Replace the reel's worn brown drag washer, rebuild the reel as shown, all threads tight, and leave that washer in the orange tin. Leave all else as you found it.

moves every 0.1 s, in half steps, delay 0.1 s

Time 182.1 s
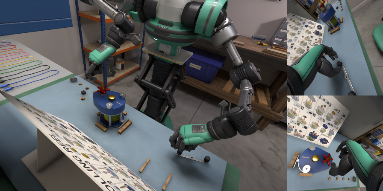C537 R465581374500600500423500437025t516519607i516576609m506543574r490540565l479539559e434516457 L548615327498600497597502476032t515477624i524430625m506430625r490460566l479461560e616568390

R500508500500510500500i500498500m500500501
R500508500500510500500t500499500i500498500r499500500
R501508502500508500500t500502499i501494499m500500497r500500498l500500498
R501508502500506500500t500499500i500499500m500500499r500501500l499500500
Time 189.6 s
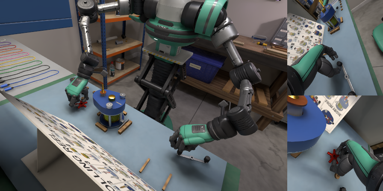C537 R436627381502600499452500412009t517529606i518563608m506543572r490541565l478540558e424541476 L548615328498600497597502476032t515477624i524430625m506430625r490460566l479461560e616567390

hold
hold
R502502499
R502504499
R500504500
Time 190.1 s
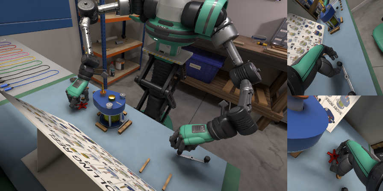C537 R436628381502600499452500412009t517529606i518563608m506543572r490541565l478540558e424542476 L548615328498600497597502476032t515477624i524430625m506430625r490460566l479461560e616567390

R500504500
R500504500
R500504500
R500504500
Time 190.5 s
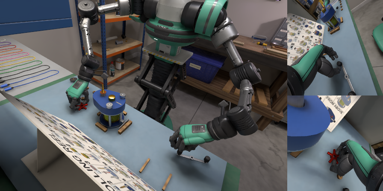C537 R436630381502600499452500412009t517529606i518563608m506543572r490541565l478540558e425542476 L548615328498600497597502476032t515477624i524430625m506430625r490460566l479461560e616567390

R500504500
R500504500
R501506502
R501508502i500498500r500500499
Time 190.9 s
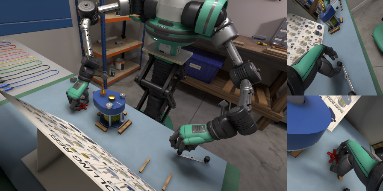C537 R436630381502600499452500412009t517529606i518563608m506543572r490541565l478540558e425543476 L548615328497600497597502476032t515477624i524430625m506430625r490460566l479461560e616567390

R500508500t500501500m500500499l500500499
R500500500i500497500m500500498r500500498
Rt500502499m500500497r500500497l501500498
hold
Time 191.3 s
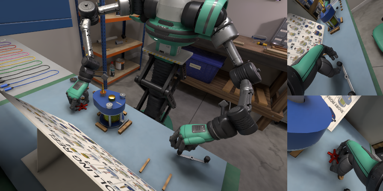C537 R436630381502600499452500412008t517529606i518562608m506543571r490541563l478540557e425543476 L548615328497600497597502476032t515477624i524430625m506430625r490460566l479461560e616567390

Rm500500498
R501500502
hold
Rt500501499i500498499
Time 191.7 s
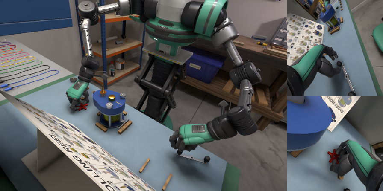C537 R436630381502600499452500412008t517530606i518562608m507543569r490541561l479540556e425543476 L548615328497600497597502476032t515477624i524430625m506430625r490460566l479461560e616567390

Rt500501500i500499500
Rt500499500i500501500
Rt500498500i500501500
R500496500t500497500i500502500
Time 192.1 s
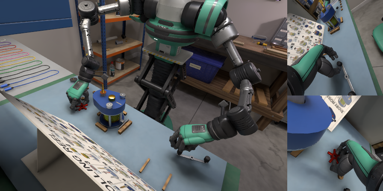C537 R436630381502600499452500412009t517530607i518563608m507543568r490541561l479540556e425543476 L548615328497600497597502476032t515477624i524430625m506430625r490460566l479461560e616567390

R500480500t500497500i500503500
R500468500t499493500i499508500m500500502r500500501l500500501
R500476500t499495500m500500504r500500502l500500502
Rt499498500i499504500m500500504
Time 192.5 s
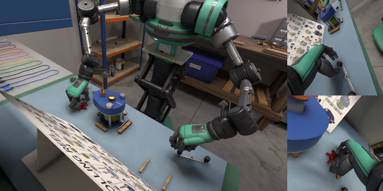C537 R436627381502600499452500412015t517525606i517567608m507543569r490541562l479540556e424541477 L548615327498600497597502476032t515477624i524430625m506430625r490460566l479461560e616567390

Rt500501500m500500503r500500502l500500502
Rm500500502r500500502
R500492500i500499500r500500502l500500502
R502472499499500498500r500500502
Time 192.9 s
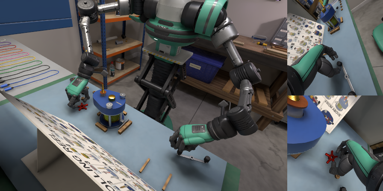C537 R436626381502600499452500412019t517523606i517571608m506543574r490540565l478540558e424541477 L548615327498600497597502476032t515477624i524430625m506430625r490460566l479461560e616567390

R506444498497502499500
R507418497497504497500e488462513
R510400498499504496500e489454515
R512392497499504496500e491454514
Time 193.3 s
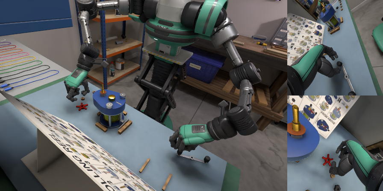C537 R437613381503600497450499413019t517523606i517570608m506543574r490540566l478540560e422536479 L548615328498600497597502476032t515477624i524430625m506430625r490460566l479461560e616568390

R512390497499504496500e493454514
R518394497498502494500e495458509
R530402490498504494500
R555430482500504496500
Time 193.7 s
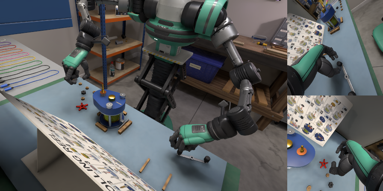C537 R441590380506600495448499415019t517523606i517570608m506543574r490540566l478540560e420527482 L548615328498600497597502476032t515477624i524430625m506430625r490460566l479461560e616567390

R578456475499504496500
R588480474499504496500
R583498476499504496500e521496449
R561506480
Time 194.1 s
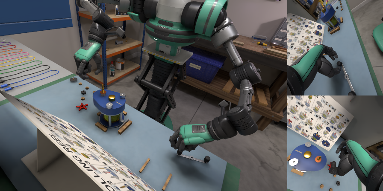C537 R457582375509599494445500416019t517523606i517570608m506543574r490540566l478540560e423524474 L548615327498600497597502476032t515477624i524430625m506430625r490460566l479461560e616568390

R540516486499500498500
R525534492499500498500
R514548497
R508550499
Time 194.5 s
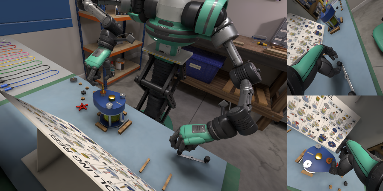C537 R465587372510599493445500417019t517523606i517570608m506543574r490540566l478540560e426525467 L548615328498600497597502476032t515477624i524430625m506430625r490460566l479461560e616567390

R502540499
R500520500
hold
R501500502
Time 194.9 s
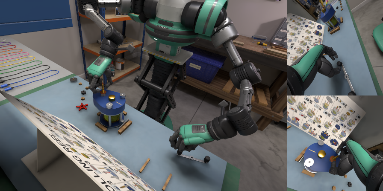C537 R466594372510599493445500417019t517523606i517570608m506543574r490540566l478540560e427529466 L548615327498600497597502476032t515477624i524430625m506430625r490460566l479461560e616567390

hold
R500502500
R501510502498500501500
R501518502496502501500e500504500
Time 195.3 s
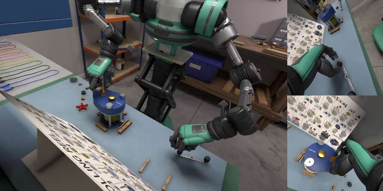C537 R466594372510599493445500417019t517523606i517570608m506543574r490540566l478540560e427530466 L548615328498600497597502476032t515477624i524430625m506430625r490460566l479461560e616567390

R501520502494502502500
R501516502
R501510502
Rt501504500i501496500
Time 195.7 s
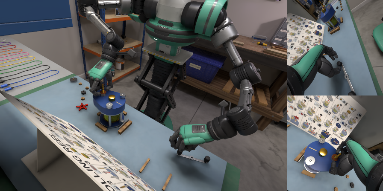C537 R466598372509599490444497417019t517523606i517570608m506543574r490540566l478540560e427531466 L548615328498600497597502476032t515477624i524430625m506430625r490460566l479461560e616568390

Rt501509500i501495500
Rt501510500i501495500
Ri500495500
Rt499496499i500498499r500500499
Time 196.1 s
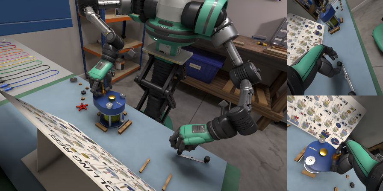C537 R466598372509599490444497417010t518530607i518566608m506543574r490540566l478540560e427531466 L548615328498600497597502476032t515477624i524430625m506430625r490460566l479461560e616568390

Rm500500498r500500498l501500498
Rm500500497r500500497
Rt500501499i500497499r500500497l500500497
Rm500500498
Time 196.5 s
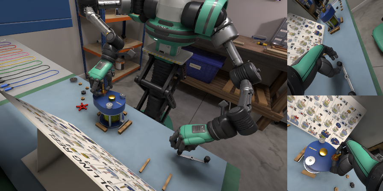C537 R466598372509599490444497417013t517526606i518565607m507543572r490540564l479540558e427531466 L548615327498600497597502476032t515477624i524430625m506430625r490460566l479461560e616568390

Rm500500498r500501498
hold
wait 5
R500498500
hold
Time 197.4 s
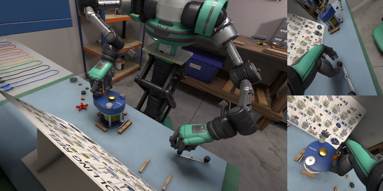C537 R466598372509599490444497417011t517528605i518564607m507543569r490541562l478540556e427531466 L548615328498600497597502476032t515477624i524430625m506430625r490460566l479461560e616568390

R500496500
R501496502t500500501i500498500l501500499
R501494502
R500494500t500501500i500498499
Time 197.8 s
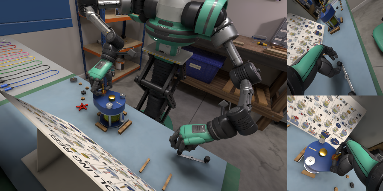C537 R466598372509599490444497417010t517528605i518564607m507543569r490541562l478540556e427531466 L548615328498600497597502476032t515477624i524430625m506430625r490460566l479461560e616568390

R500492500i501497499
R500492500
hold
Rt501501500
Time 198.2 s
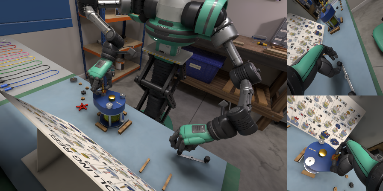C537 R466597372509599490444497417010t517528606i518563608m507543569r490541561l479540555e427531466 L548615327498600497597502476032t515477624i524430625m506430625r490460566l479461560e616568390

R501498502
hold
R500496500
R500488500
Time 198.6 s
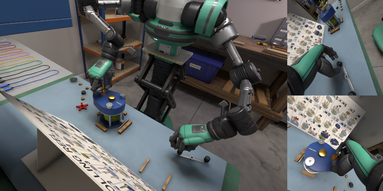C537 R466596372509599490444497417010t518529607i518563608m507543569r490541561l479540555e427531466 L548615327498600497597502476032t515477624i524430625m506430625r490460566l479461560e616568390

R500478500498500501500
R500470500
R501466502
R501466502e500478500
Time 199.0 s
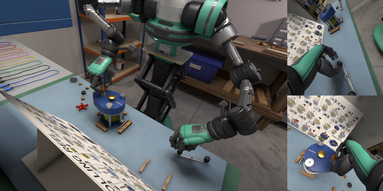C537 R466592372508599489444496417010t518529607i518563608m507543569r490541561l479540555e427529467 L548615328498600497597502476032t515477624i524430625m506430625r490460566l479461560e616568390

R500468500
R502478499
hold
R500498500501498502500
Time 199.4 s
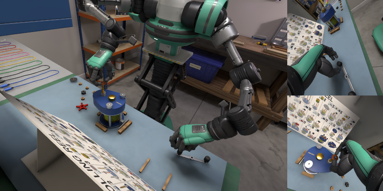C537 R466586372508599489444496417010t518529607i518563608m507543569r490541561l479540555e426526467 L548615328497600497597502476032t515477624i524430625m506430625r490460566l479461560e616567390

hold
R500500500500500500500
R499498503
R490490519
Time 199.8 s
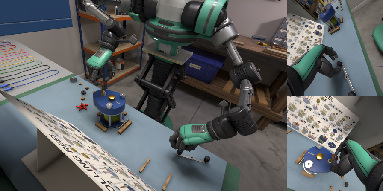C537 R466586372508599490445496417010t518529607i518563608m507543569r490541561l479540555e427525467 L548615328498600497597502476032t515477624i524430625m506430625r490460566l479461560e616567390

R477482539
R461484565502500499500
R451494582
R447510590504500500500e473498595
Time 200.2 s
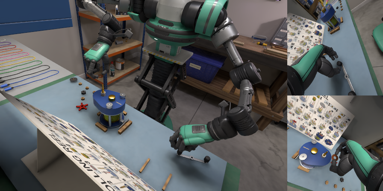C537 R461583380508599490444496417010t518529607i518563608m507543569r490541561l479540555e423525476 L548615327497600497597502476032t515477624i524430625m506430625r490460566l479461560e616567390

R451530584e481502589
R464558562504500500500
R477586539
R487604522504500500500
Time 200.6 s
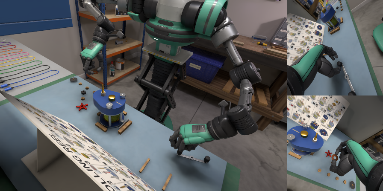C537 R452590397508599492444497417010t518529607i518563608m507543569r490541561l479540555e418526494 L548615328497600497597502476032t515477624i524430625m506430625r490460566l479461560e616567390

R492608512e504540490
R496604506e506536483
R497596508503500501500e506536483
R498574507e507532486
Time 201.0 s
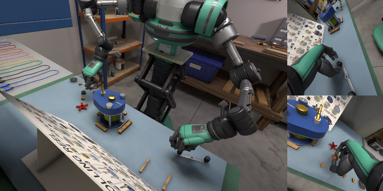C537 R449615400508600494444500417010t518529607i518563608m507543569r490541561l479540555e419534493 L548615327498600497597502476032t515477624i524430625m506430625r490460566l479461560e616567390

R500552504e505524491
R498524501e503510497
hold
hold
